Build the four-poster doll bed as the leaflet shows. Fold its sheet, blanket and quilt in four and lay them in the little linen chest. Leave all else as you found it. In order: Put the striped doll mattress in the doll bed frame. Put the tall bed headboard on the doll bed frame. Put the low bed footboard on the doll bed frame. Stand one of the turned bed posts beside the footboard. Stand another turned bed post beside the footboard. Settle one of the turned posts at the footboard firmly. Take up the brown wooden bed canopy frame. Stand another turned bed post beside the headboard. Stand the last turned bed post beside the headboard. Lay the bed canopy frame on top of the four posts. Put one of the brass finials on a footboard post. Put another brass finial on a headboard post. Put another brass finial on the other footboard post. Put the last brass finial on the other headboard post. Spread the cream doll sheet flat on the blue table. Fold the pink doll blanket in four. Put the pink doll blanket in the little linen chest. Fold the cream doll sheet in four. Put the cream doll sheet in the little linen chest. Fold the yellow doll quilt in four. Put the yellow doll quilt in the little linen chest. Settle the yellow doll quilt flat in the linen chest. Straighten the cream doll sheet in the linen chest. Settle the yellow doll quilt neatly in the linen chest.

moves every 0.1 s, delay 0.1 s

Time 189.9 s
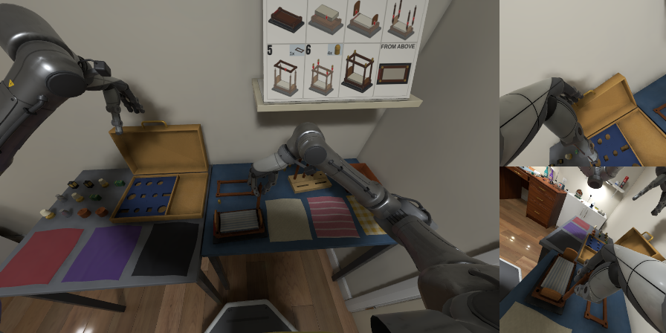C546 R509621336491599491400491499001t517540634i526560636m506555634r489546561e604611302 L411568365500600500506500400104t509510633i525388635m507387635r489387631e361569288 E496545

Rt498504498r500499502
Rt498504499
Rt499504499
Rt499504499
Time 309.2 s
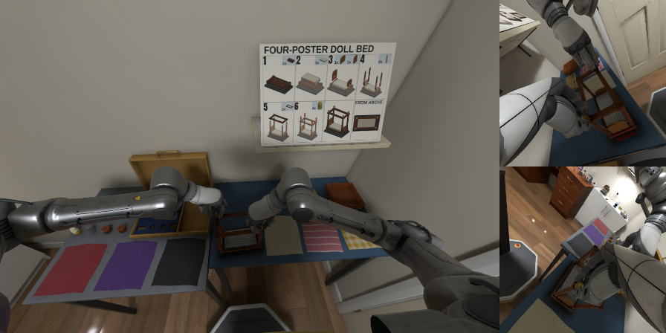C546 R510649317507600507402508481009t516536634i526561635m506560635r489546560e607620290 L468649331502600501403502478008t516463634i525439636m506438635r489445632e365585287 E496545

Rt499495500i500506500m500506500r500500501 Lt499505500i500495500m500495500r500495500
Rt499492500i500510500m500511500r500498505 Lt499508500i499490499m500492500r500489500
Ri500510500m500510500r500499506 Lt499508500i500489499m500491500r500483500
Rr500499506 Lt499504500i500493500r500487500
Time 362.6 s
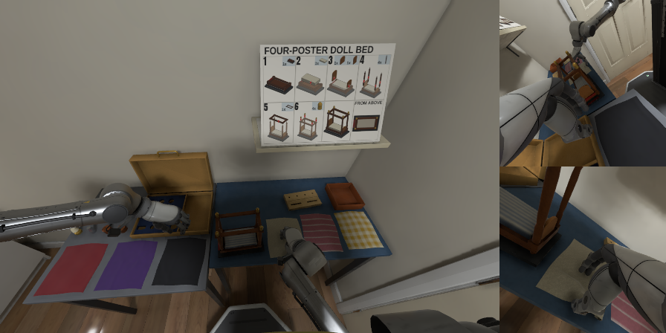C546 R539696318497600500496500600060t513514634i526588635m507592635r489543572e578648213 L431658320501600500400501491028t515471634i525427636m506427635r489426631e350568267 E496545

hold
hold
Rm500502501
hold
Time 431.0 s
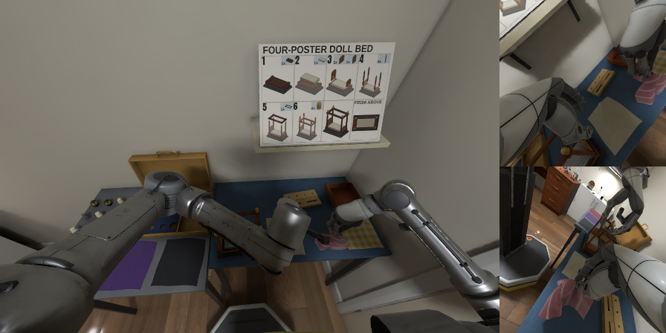C546 R582658317501600501400501498000t518548633i525560635m506556633r489546560e630619238 L531641317500600500474500403032t515474634i526425635m507425636r489457572e440599319 E496545

R497510519506500501500t502520491e490511508
R497510520506500500500t502520491
R497510520506500500500t502520491
R498510519506500500500t502520491m500493497
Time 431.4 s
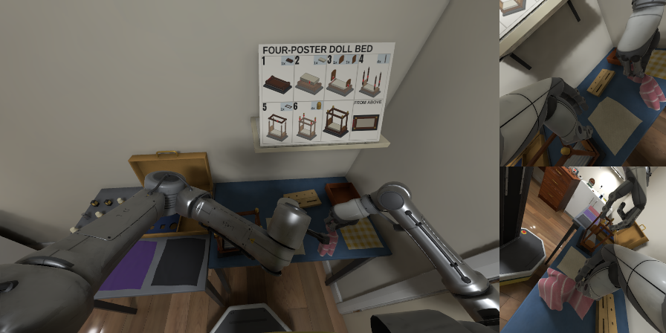C546 R582662324500600509400500498000t518548633i525560635m506556633r489546560e627623241 L531641317500600500474500403032t515474634i526425635m507425636r489457572e440599319 E496545

R498511519506500500500t502520491
R498511519505500500500t502520491
R498511519505500500500t502520491
R497511519505500500500t502520491
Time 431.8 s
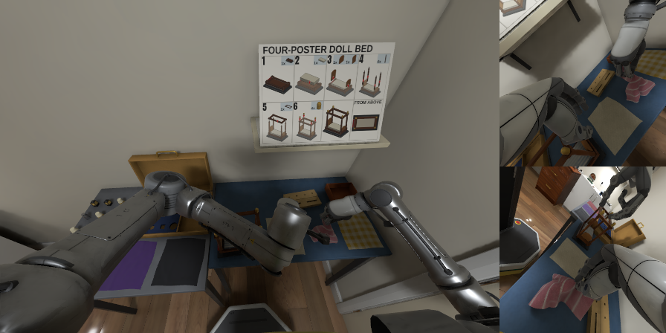C546 R582667333500599516400500498000t518548633i525560635m506556633r489546560e624625245 L531641317500600500474500403032t515474634i526425635m507425636r489457572e440599319 E496545

R497511519504500500500t502520491
R498510519t502520491
R498510519t502520491
R498510519t502520491e489505519
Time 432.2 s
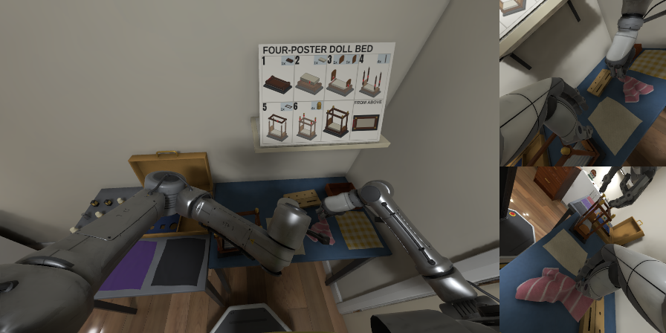C546 R581672342499598520400500498000t518548633i525560635m506556633r489546560e621627251 L531641317500600500474500403032t515474634i526425635m507425636r489457572e440599319 E496545

R498508516t502520491
R498505512501500499500t502520491
Rt502520491
Rt502520491
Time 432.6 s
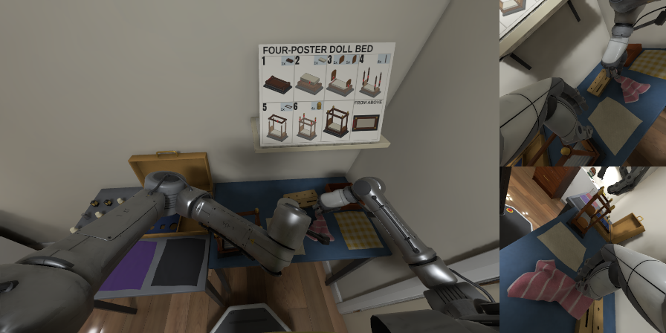C546 R581676348500598520400500498000t518548633i525560635m506556633r489546560e618628256 L531641317500600500474500403032t515474634i526425635m507425636r489457572e440599319 E496545

Rt502520491
Rt502520491
Rt502520491
Rt502520491
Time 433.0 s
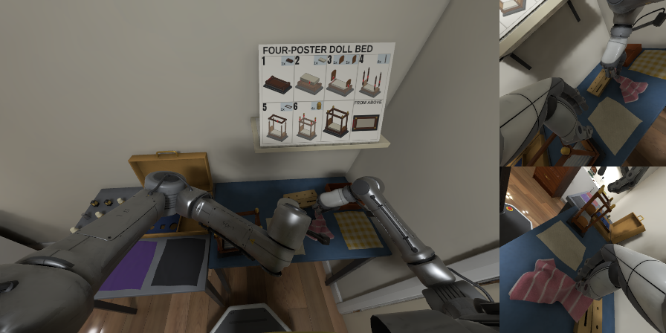C546 R581675348500598521400500498000t518548633i525560635m506556633r489546560e618628256 L531641317500600500474500403032t515474634i526425635m507425636r489457572e440599319 E496545

Rt502520491
R499499499t502520491
Rt502520491
Rt502520491
Rt502520491
Rt502520491
Rt502520491
Rt502520491
Rt502520491
Rt502520491
Rt502520491
Rt502520491
Rt502520491
Rt502520491
Rt502520491
Rt502520491
Rt502520491
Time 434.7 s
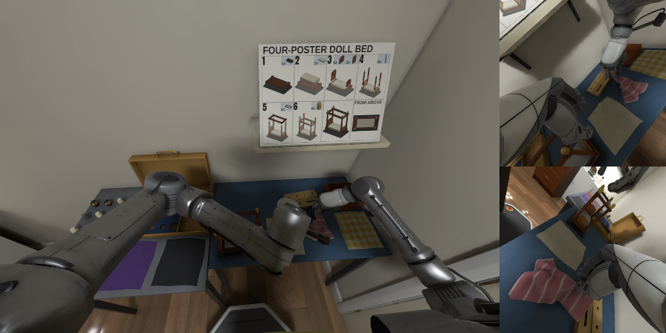C546 R581676348500598521400500498000t518548633i525560635m506556633r489546560e618628256 L531641317500600500474500403032t515474634i526425635m507425636r489457572e440599319 E496545

Rt502520491
Rt502520491
Rt502520491
Rt502520491
Rt502520491
Rt502520491
Rt502520491
Rt502520491
Rt502520491
Rt502520491
Rt502520491
Rt502520491
Rt502520491
Rt502520491
Rt502520491
Rt502520491
Rt502520491
Rt502520491
R499500499t502520491
R499504498498500500500t502520491
R499509497496500500500t502520491
R499512497495500500500t502520491
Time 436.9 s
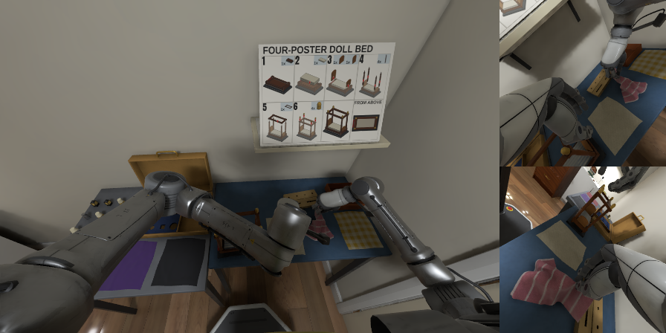C546 R581677348500598519400500498000t518548633i525560635m506556633r489546560e618628257 L531641317500600500474500403032t515474634i526425635m507425636r489457572e440599319 E496545

R498512497496500500500t502520491
R498512496496500500500t502520491
R499512496496500500500t502520491
R500512496496500500500t502520491
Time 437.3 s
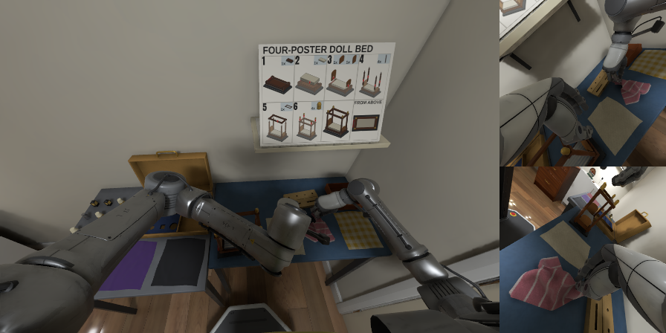C546 R580683346500599512400500498000t518547633i525560635m506556633r489546560e616629258 L531641317500600500474500403032t515474634i526425635m507425636r489457572e440599319 E496545

R500512496496500500500t502520491
R499512495496500499500t502520491
R500512495496500499500t502520491
R500511495496500500500t502520491
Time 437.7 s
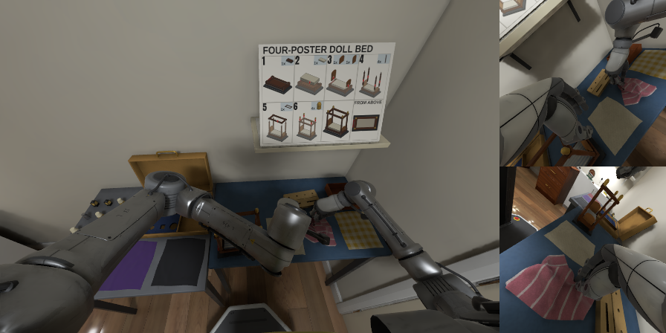C546 R581688345500600506400500498000t518547633i525560635m506556633r489546560e615630260 L531641317500600500474500403032t515474634i526425635m507425636r489457572e440599319 E496545

R501511495496500500500t502520491
R500511495497500500500t502520491
R500509495497500500500t502520490
Rt502520490
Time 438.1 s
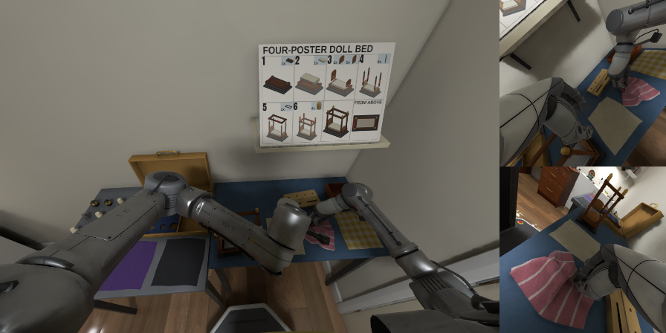C546 R581693343499600501400499498000t518547633i525560635m506556633r489546560e614630261 L531641317500600500474500403032t515474634i526425635m507425636r489457572e440599319 E496545

Rt502520491
R499499499t502520491
Rt502520491
Rt502520491
Rt502520491
Rt501515493i499492497m500497498r500500501
Rt498496499i500505500m501510501r500498505
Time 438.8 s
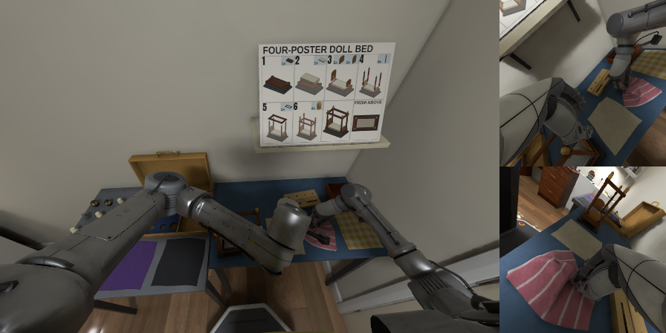C546 R581694342499600500400499498000t518547633i525560635m506556633r489546560e614630261 L531641317500600500474500403032t515474634i526425635m507425636r489457572e440599319 E496545

Rt496477501i500519500m501523502r500499506
Rt495471502i500521501m500525503r500497508
Ri500517500m500516501r500499506
Ri500507500r500499504
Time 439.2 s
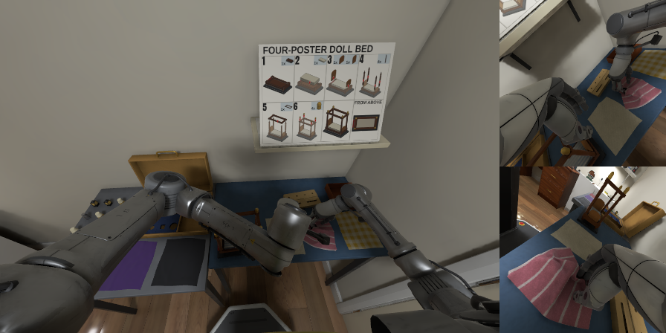C546 R581694342499600500400499498043t514522634i525581636m507581635r489543569e614630261 L531641317500600500474500403032t515474634i526425635m507425636r489457572e440599319 E496545

Rr500500502
hold
hold
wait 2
R499490499
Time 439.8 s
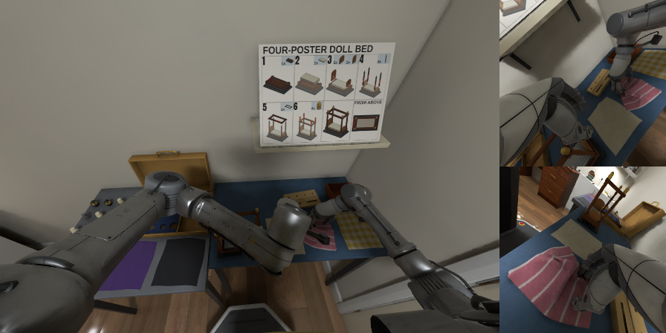C546 R581694342499600500400499498048t513518634i525583635m507583635r489543571e614630261 L531641317500600500474500403032t515474634i526425635m507425636r489457572e440599319 E496545

R500481499
R501474499500501499500
R502473498500503500500t500501500
R504480497500509500500i500499500m500499500
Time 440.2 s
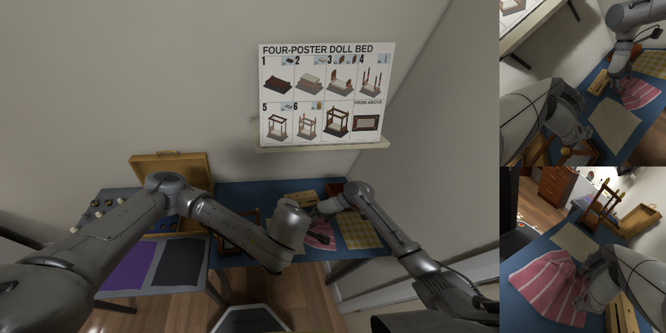C546 R581687342500600500400500499048t513518634i525583635m507583635r489543571e617628260 L531641317500600500474500403032t515474634i526425635m507425636r489457572e440599319 E496545

R505489497500514500500t500502500i500498500
R505496496500517500500t500504500e497508482
R506497496500518500500t500501500m500499500
R506498495500519500500t500503500i500499500m500499500
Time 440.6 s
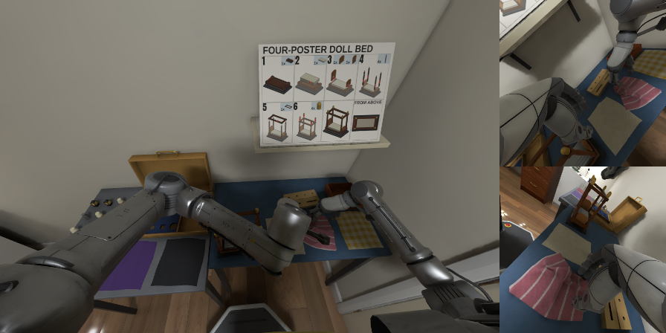C546 R584682341500600500402500519044t514521634i525581635m507582635r489543571e617630253 L531641317500600500474500403032t515474634i526425635m507425636r489457572e440599319 E496545

R507498496500519500500t500501500i500499500m500499500
R507498496500518500500t500503500i500499500m500499500
R507498496500518499500t500501500i500499500m500499500
R507498496501518499500t500503500i500499500m500499500
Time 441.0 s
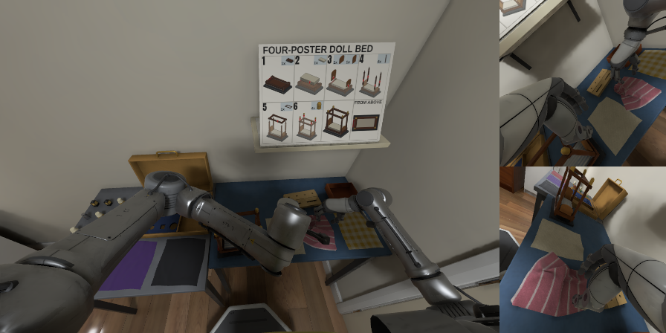C546 R587682340500600499410500544041t514523634i525580635m507581635r489543571e616632245 L531641317500600500474500403032t515474634i526425635m507425636r489457572e440599319 E496545

R506499496501518500500t500499500i500499500m500499500
R506499496500518500500t500502500i500499500
R506499495500518499500t500499500i500499500m500499500
R505499496501518499500t500502500e484511485
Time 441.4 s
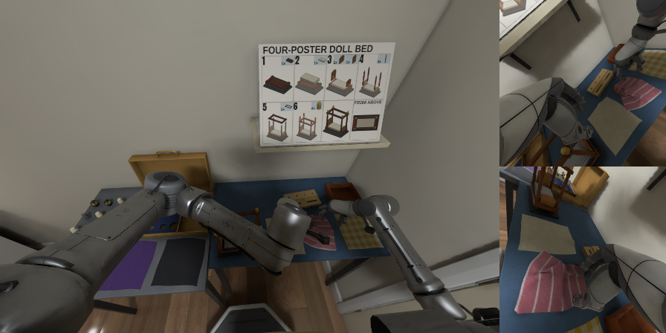C546 R590682339500600499425500566039t514524634i525579635m507580635r489543571e612635237 L531641317500600500474500403032t515474634i526425635m507425636r489457572e440599319 E496545

R505499496500518500500t500506499i500497500m500497500r500500498e481512486
R504500496500518500500t500501500i500498500r500501500e481511488
R504501496500518500500t500503500i500498500r500501500
R503501496500518501500t500498500r500500501
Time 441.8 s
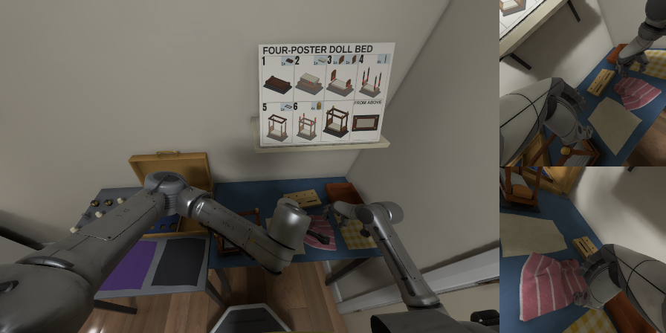C546 R593682338500600500444500583033t515527634i525576635m507577635r489544571e605640232 L531641317500600500474500403032t515474634i526425635m507425636r489457572e440599319 E496545

R503502496499518501500m500499500
R503502496499518501500
R502502496500518501500i500499500
R501502496500517501500t500503500
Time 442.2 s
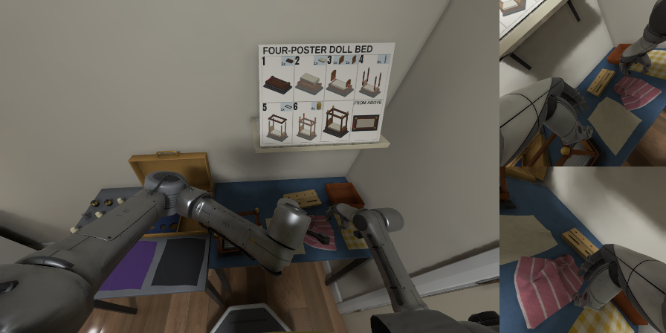C546 R594683336497600499467500594034t514526634i525576635m507576635r489544571e596644228 L531641317500600500474500403032t515474634i526425635m507425636r489457572e440599319 E496545

R501502497500515501500t500508499i500497499m500497499r500500498
R501501498500512501500t500501500i500499500m500500501r500499500
R501501498500508500500t500498500m500500501r500500501
R500500498500504500500i500501501r500500501
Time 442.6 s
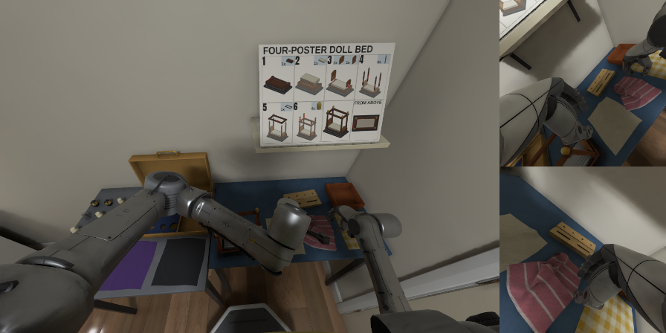C546 R595684336495600500486500599029t515529634i525574635m507575635r489543571e589647226 L532641317500600500474500403032t515474634i526425635m507425636r489457572e440599319 E496545

hold
hold
R499503499 L504505501t500499500i500501500m500501500
R499507500 L510513503500501500500t500496500m500503499r500500499
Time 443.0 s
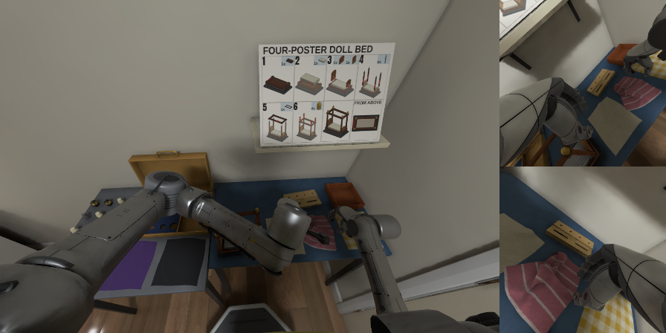C546 R595684335495600500488500599032t515527634i525575636m507575636r489543571e588647226 L532642317500600500474500403032t515474634i526425635m507425636r489457572e441599319 E496545

R499509500 L516520505500502500500t500499500m500502500r499500500
R499508499 L520523505500503500500t500498500i500503500m500502500r499500500
R499508499 L521525506500504500500t500495499m500502499r500500499
R498508499i500499500m500499500 L522526506500504499500t500500501i500501500m500501500r501500500e516504496
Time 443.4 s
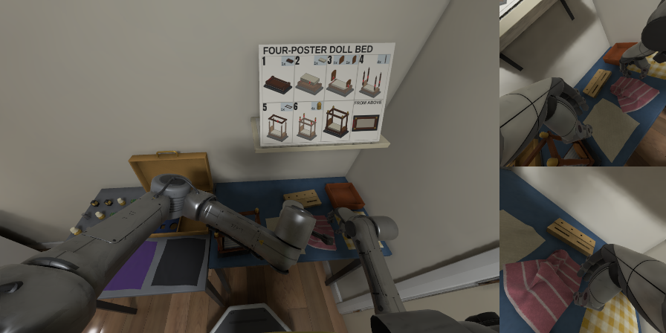C546 R595688335495600499488500599032t515527634i525575636m507575636r489543571e587647226 L539650319499600500471499404027t515471634i526428635m507428635r489457571e446602317 E496545

R498509499 L522526507501503499500t500501500
R499509499 L523526507501503499500t500496499i500503499m500503499r500500499
R500508499 L522526507500503499500t500499500i500501500m500501500r500500501
R500507499 L522526507500504499500t500497500i500504500m500504500r500500501
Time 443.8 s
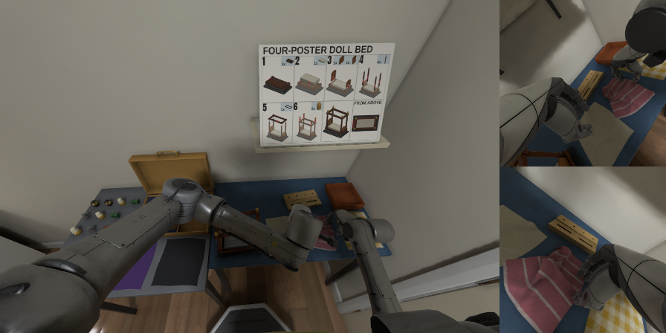C546 R595692336495600500488500599031t515527634i525574636m507574636r489543571e586648226 L548661323499600500466500406022t516468633i526430635m507430634r489457570e453604315 E496545

R499505499 L522526506500504499500t500500501i500500501m500500501r500500501e518505493
L521527507501504499500t500495499i500502499m500502499r500500499e519505493
L518528508500503499500t500501500i500501500m500501500r500500499e517507491
L516530508500502498500t500499500e516510489
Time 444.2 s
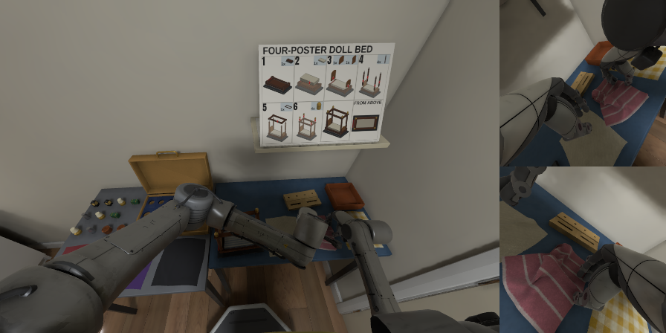C546 R594694336495600499488500599031t515527634i525574636m507574636r489543571e586648226 L557672326499600500461500408017t516466634i526432635m507432635r489457571e461607312 E496545

L513531509500502498500t500492498i499504499m500504499r500500499
L511531509500502498500t500500501i500501500m500501500r500500501
L508530507499502499500t500499500i500501500m500501500r500500501
L505527505t500493498i500504499m500504499r500500498
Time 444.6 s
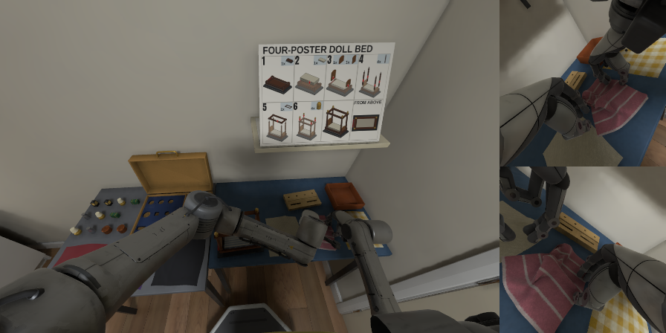C546 R594694336495600500488500599031t515527634i525574636m507574636r489543571e586648226 L563685330500600499459499409013t516464634i525434635m507434635r489457571e466611306 E496545

L502521503500501499500t500501500i500500501m500499500r499500500
L500516500t499504501i500498501m500498501r500500501e505505494
L499508499
hold
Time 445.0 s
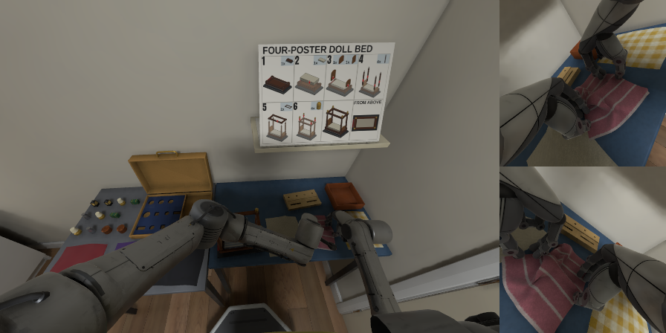C546 R594694336495600500488500599031t515527634i525574636m507574636r489543571e586648226 L564694331501600498458498409014t516464634i525434636m507434635r489457571e468613304 E496545

hold
hold
R499500499 L499500499
R499501499 L499502499
R499501499 L499502499
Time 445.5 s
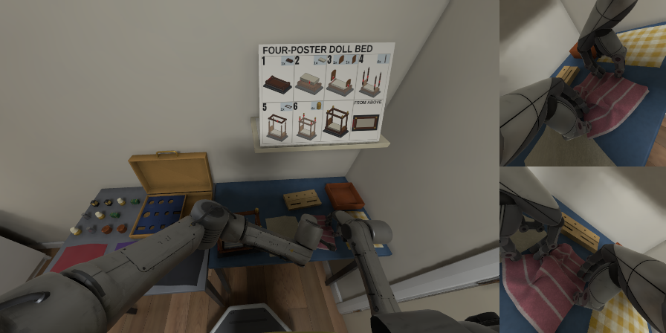C546 R594695336495600500488500599031t515527634i525574636m507574636r489543571e586648226 L564695331501600498458499409016t516466634i525433636m507433635r489457572e469614303 E496545

R499501499 L499502499
R499501499 L500502499
R499501499i500498500m500498500 L500502499
Rm500499499 L499502499
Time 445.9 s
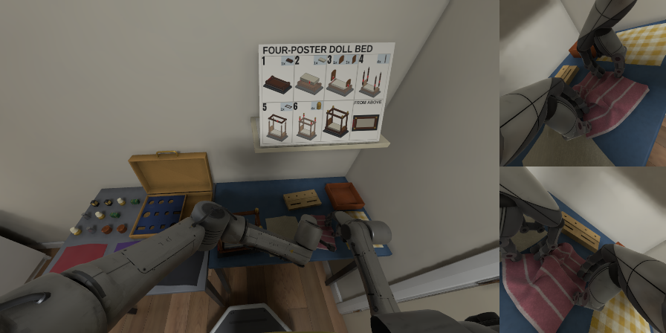C546 R594695336495600500488500599030t515527634i525573636m507574636r489543571e586648226 L564696331501600498458499409015t516466634i525434635m507434635r489457572e469614303 E496545

R499500499t500508498i500494498m500495498r500500498
R499501499t501517496i499491497m500492497r500500497
Rt501519495i499491497m500491497r500500497 L499502499m500499500
R500501500t500512497r500500497 Li501499500
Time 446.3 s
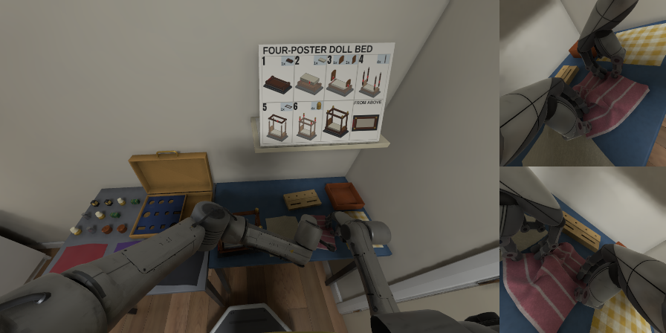C546 R594696336495600500488500599007t517542630i524564633m507565632r489543569e586648226 L565696331501600499458499409016t516466634i525434635m507434635r489457572e469614303 E496545

Rt498488504i501508503m500507503r500500503
R499500500t497484505i501510503
R499499499m500508503 L499499499m500499501
Rt499492501i501506501m500506502
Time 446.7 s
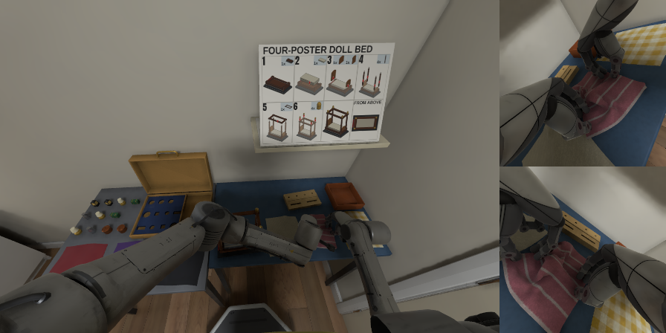C546 R595696336495600500488500599019t516534633i525570635m507569634r489543571e586648226 L565696331501600498458499409016t516466634i526433635m507433635r489457572e469614303 E496545

Rt499493501i501505501
Rt499493501m500505502
Rt499494501m500505502 Lm501499501
Rt499494501 Li499500500
